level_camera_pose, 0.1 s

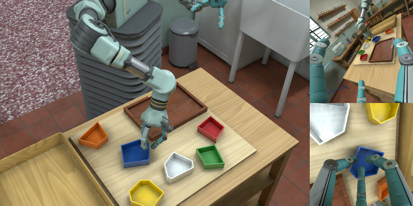R -26 953 784, -23 91 -34, -97 -22 6, 21, tips 0 -19 147, 16 9 147, -16 9 147. L 239 743 1346, -37 7 -93, -92 12 37, 142, tips 0 82 147, 71 -41 147, -71 -41 147. Base. Camera 1038, 0 69 72, 100 0 0
R493738446477591466403478506021t500500500i500500500m500500500 L560686587463507407408512537142t500500500i500500500m500500500 B500500500

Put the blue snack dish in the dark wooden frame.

R493744446477591466403478506020t500501500i500500499m500500499
